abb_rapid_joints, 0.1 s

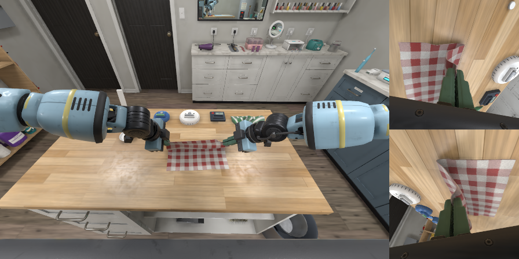R joints 122 43 -129 106 -85 18 139, 526 -136 940, 33 56 -76, -92 0 -40, 2. L joints 121 35 -119 110 69 -49 -7, 517 118 951, 39 -21 -90, 92 0 40, 2. Torso joints 472. Base. Head 0 45. Camera 150 0 1395, 71 0 -71, 0 -100 0
T_ROB_R: MoveAbsJ [121.5,43.0,-129.4,105.6,-84.5,18.0,138.7], vmax, fine, tool0;
T_ROB_R: g_MoveTo 2.0;
T_ROB_L: MoveAbsJ [120.5,34.6,-119.4,110.4,68.8,-49.1,-7.1], vmax, fine, tool0;
T_ROB_L: g_MoveTo 1.9;
Set_torso [472.2];
Set_base [0.0,0.0,0.0];
Set_head [0.1,45.0];

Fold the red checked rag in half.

T_ROB_R: MoveAbsJ [118.8,45.4,-128.4,109.4,-105.9,16.5,154.3], vmax, fine, tool0;
T_ROB_R: g_MoveTo 1.4;
T_ROB_L: MoveAbsJ [118.8,35.7,-120.3,115.0,57.7,-50.0,1.1], vmax, fine, tool0;
T_ROB_L: g_MoveTo 0.2;
Set_base [0.0,-0.1,0.0];
